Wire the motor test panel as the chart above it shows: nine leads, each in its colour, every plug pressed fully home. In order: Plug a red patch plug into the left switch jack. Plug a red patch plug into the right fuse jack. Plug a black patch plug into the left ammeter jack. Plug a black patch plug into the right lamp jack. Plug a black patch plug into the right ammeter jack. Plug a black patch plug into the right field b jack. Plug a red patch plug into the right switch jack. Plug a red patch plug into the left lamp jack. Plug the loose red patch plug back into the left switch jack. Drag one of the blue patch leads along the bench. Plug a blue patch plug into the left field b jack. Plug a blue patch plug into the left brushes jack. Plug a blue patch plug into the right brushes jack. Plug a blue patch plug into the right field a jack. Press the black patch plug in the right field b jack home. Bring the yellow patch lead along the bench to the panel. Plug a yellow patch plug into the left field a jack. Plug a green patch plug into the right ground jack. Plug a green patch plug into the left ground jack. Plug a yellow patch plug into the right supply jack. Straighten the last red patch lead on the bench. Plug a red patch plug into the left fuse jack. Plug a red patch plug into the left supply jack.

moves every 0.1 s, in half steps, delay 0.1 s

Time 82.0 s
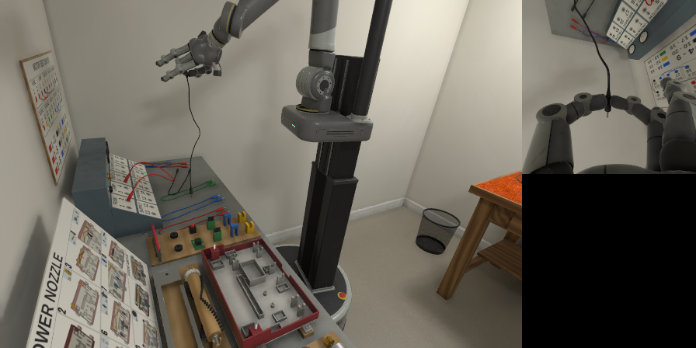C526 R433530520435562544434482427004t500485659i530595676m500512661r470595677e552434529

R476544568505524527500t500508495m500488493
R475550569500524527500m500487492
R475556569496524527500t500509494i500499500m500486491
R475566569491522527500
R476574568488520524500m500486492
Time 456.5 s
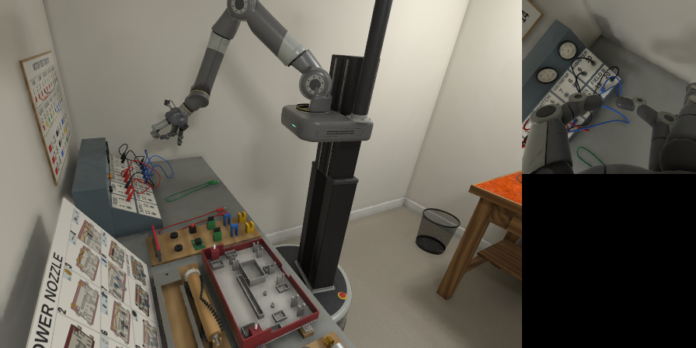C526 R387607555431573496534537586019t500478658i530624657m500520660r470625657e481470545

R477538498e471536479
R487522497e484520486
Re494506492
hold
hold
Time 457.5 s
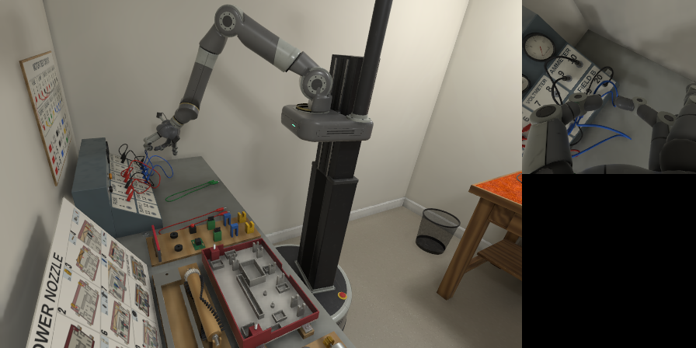C526 R379622554433575503540533585019t500478658i530624657m500520660r470625657e471484538

R478534493
R478530496
R477524498
R477522498
R478518500
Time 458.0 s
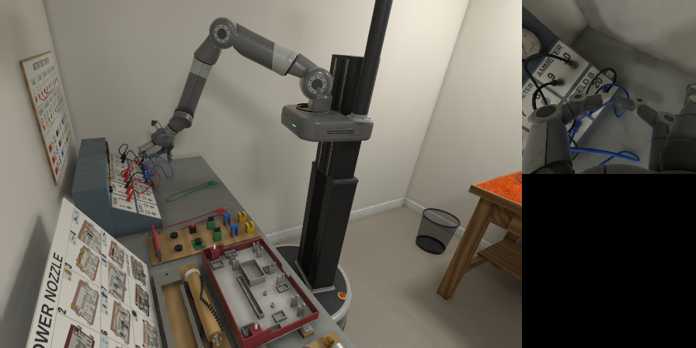C526 R372630554433574503541533585019t500478657i530624657m500520660r470625657e466493538

R483514502t500499501
R484510504
R488508504
R492504502
R494502501
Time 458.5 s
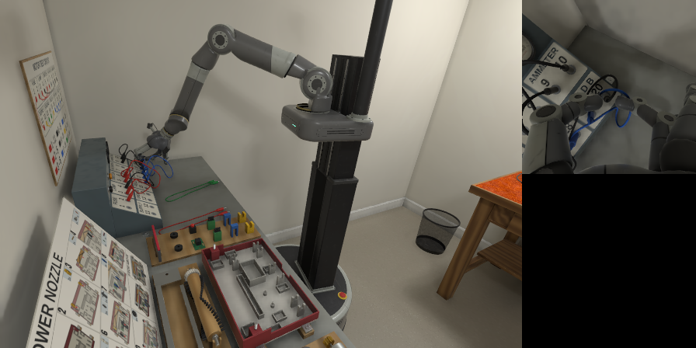C526 R367634554433574503540533585019t500478657i530624657m500520660r470625657e464498539

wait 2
R497500499
Rt500499502
hold
Rt500503501m500496500
Rt500505500m500495500
Rm500495500
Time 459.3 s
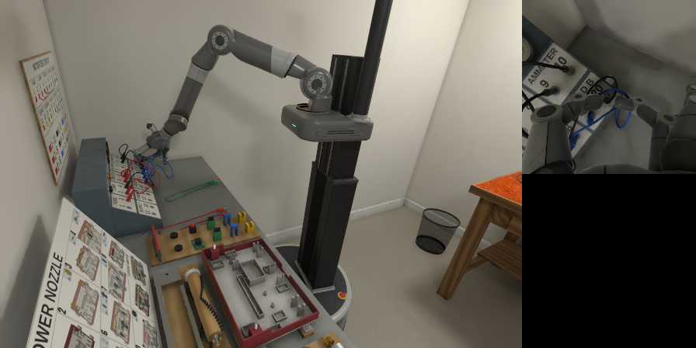C526 R367634554433574503540533585017t500479658i530624657m500519660r470625657e464499540

Rt500504500m500495500
Rt500503500m500495500
Rt500503500m500495500
Rt500498500m500495500
Rt500499500m500499500
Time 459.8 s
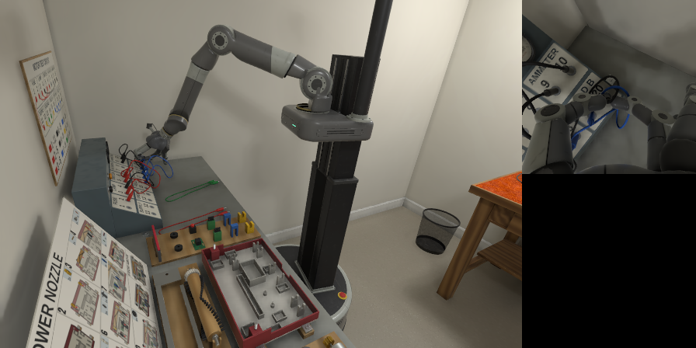C526 R367634554433574503540533585005t500483658i530624657m500512660r470625657e464499539

Rt500506497i500497503m500489494r500498502
Rt500514493i500493506m500480487r500495505
Rt500519489i500493506m500473480r500491508
Ri500492506r500491507
R498504501t500519488i500492506r500492506
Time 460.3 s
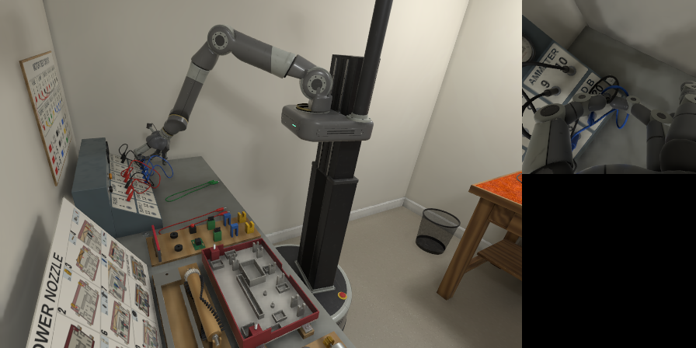C526 R367634554433574503540533585004t500483658i530619662m500511661r470619662e464499539

R496508500i500492506m500472479r500492506
R493514499i500492505r500492505
R492520497i500492505r500492505
R489522497i500492505
R492520497i500492505r500493504
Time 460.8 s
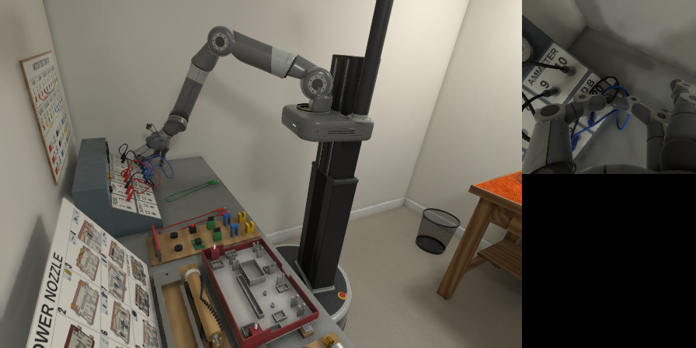C526 R366634554433574503540533585004t500484658i530607670m500512660r470606671e464500539

R492520497i500492505r500494503
hold
Rt500518489i500497501m500471480r500496502
Rr500496502
hold
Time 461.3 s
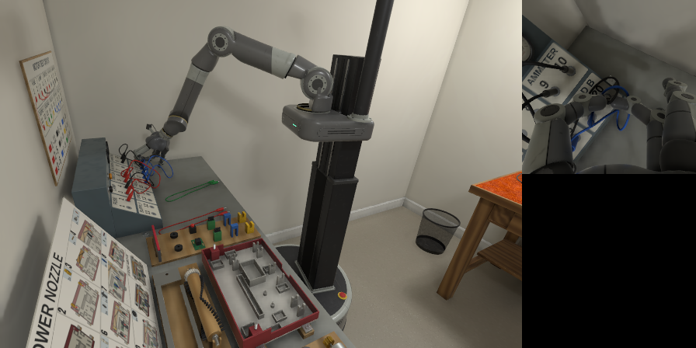C526 R366635554433574503540533585004t500484657i530598675m500512660r470599674e463500539

R492518497i500499500m500472480
R496510500t500513492i500506497m500479486r500506497
R501502502t500502498i500517490m500495495r500517490
R501500502t500495500m500507499r500522486
R504498500t500493500i500516489m500510499
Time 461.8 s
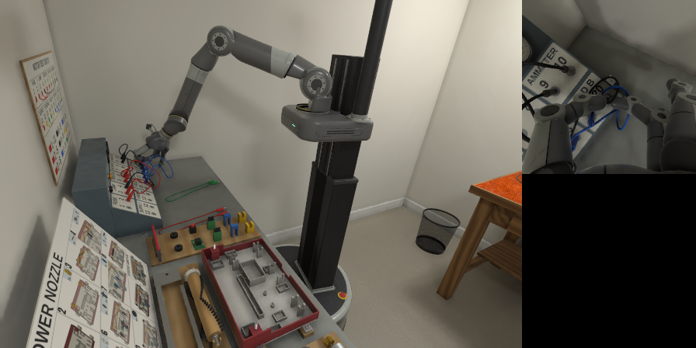C526 R366635554433574503540533585005t500483657i530607670m500511660r470607670e464499540

R513490500t500493501i500515489m500511501r500514489
R521482498t500494501m500506501
R529474499t500496501m500501501e512466485
R537466501
R542456503t500499500m500499500
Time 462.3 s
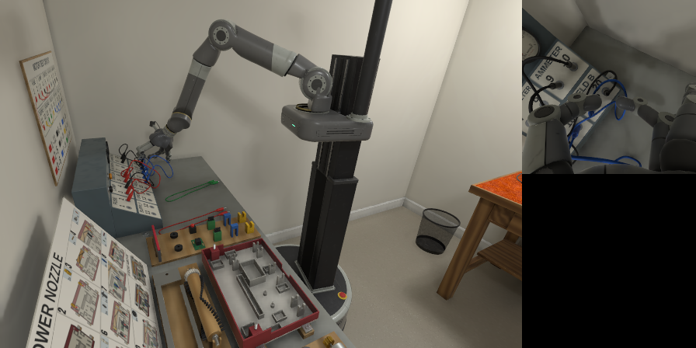C526 R372630554433574503541533585022t500476658i530624657m500521660r470624658e466494538

R547450503t500501500
R551446503t500502500
R553444502
R555448501
R549458500
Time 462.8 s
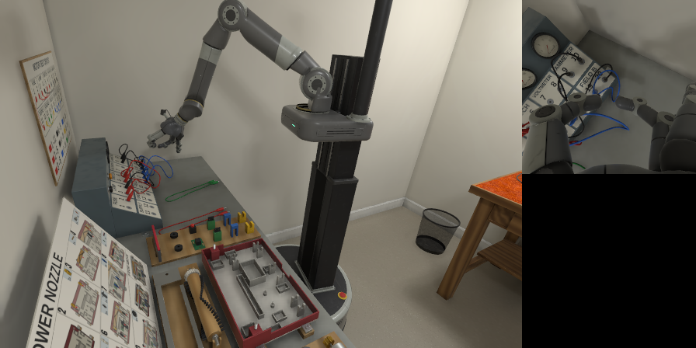C526 R386615554433574503540533585020t500477658i530625657m500520660r470624657e474478537

R529476499
R509494500
Re499500494
hold
hold
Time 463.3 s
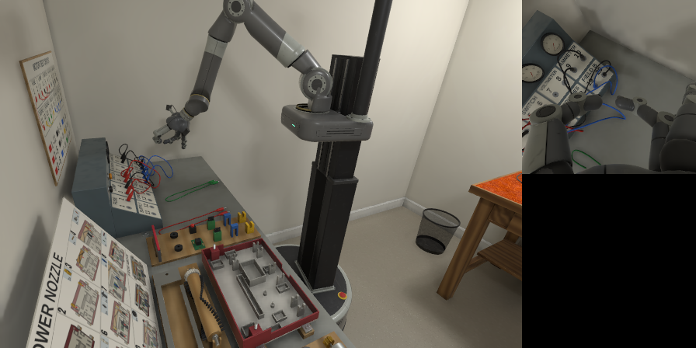C526 R391611554433574503541533585020t500477658i530625657m500520660r470624657e479471537

R520480508499502498500
R541460519496506493500
R563452531493512486500
R578456539492516480500
R584460540491520473500
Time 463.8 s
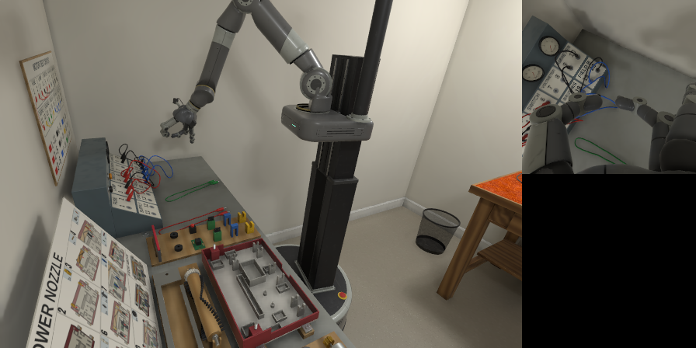C526 R402603559439579505549532581020t500477658i530625657m500520660r470624657e487463541

R586464541492522471500
R588468545496522471500
R588470545501524470500
R587474543505524470500
R588476545508526471500
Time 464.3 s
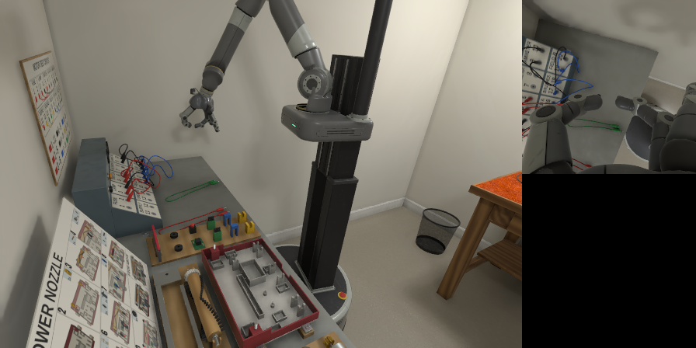C526 R426594572463592513572520567020t500477658i530625657m500520660r470624657e505450550

R589478547511526474500
R587480548515524477500
R576484544515520481500
R564486537513516486500
R551490530511512490500
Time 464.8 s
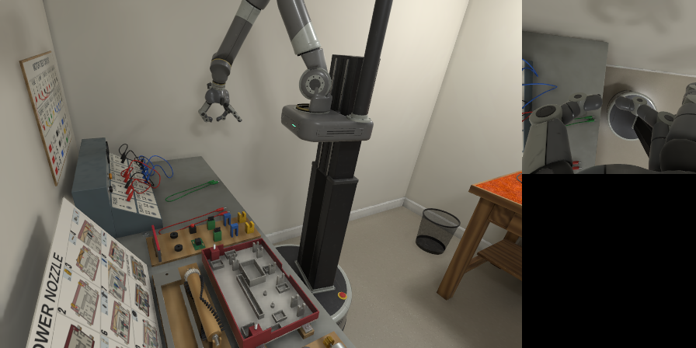C526 R450588584486595529586498551020t500477658i530625657m500520660r470624657e513444541

R539494523509510491500
R520498512
R505500504
hold
hold
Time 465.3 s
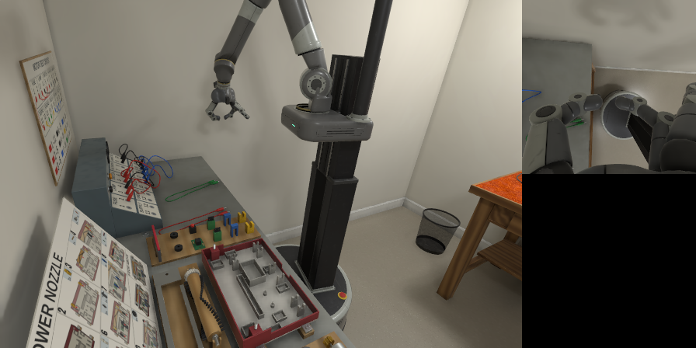C526 R457587589492594534589491546020t500477658i530625657m500520660r470624657e515443538

hold
B500500503
B500500508
B500500515
B500500522
R499500498 B500500528
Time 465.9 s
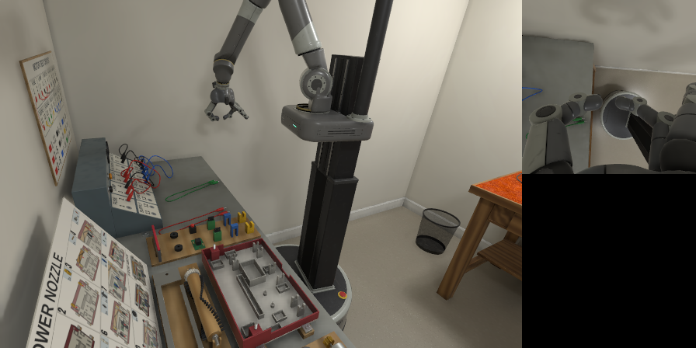C526 R456587586491594534587491548020t500477658i530625657m500520660r470624657e515443537

B500500533
B500500538
B500500543
B500500549
B500500554
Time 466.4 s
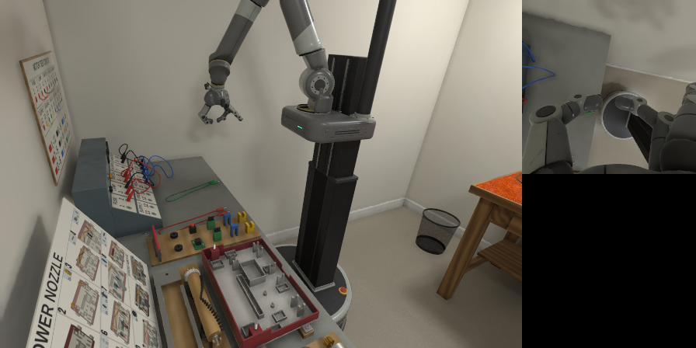C526 R450587570487594532580491559020t500477658i530625657m500520660r470624657e515443529

R501498497 B500500558
B500500562
B500500566
B500500570
B500500573
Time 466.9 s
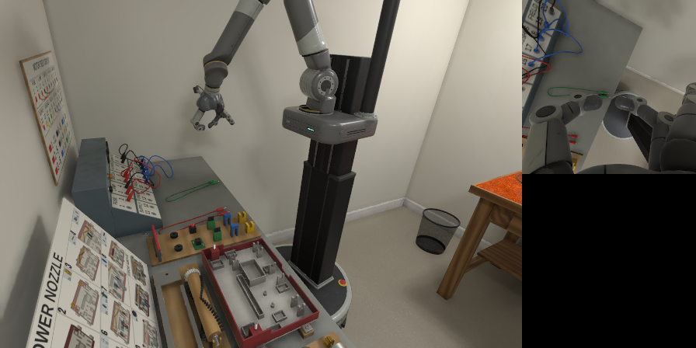C526 R445587541480594528565491576020t500477658i530625657m500520660r470624657e518443517

B500500576
B500500578
B500500580
B500500581
R500500500 B500500583
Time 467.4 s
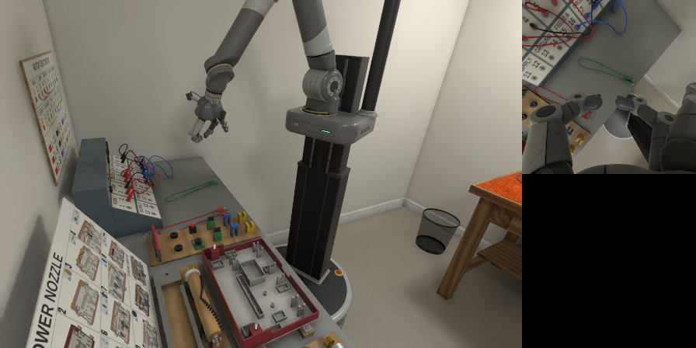C526 R449587504472594521539491591020t500477658i530625657m500520660r470624657e526443502

B500500583
B500500584
R500500500 B500500583
B500500582
B500500581
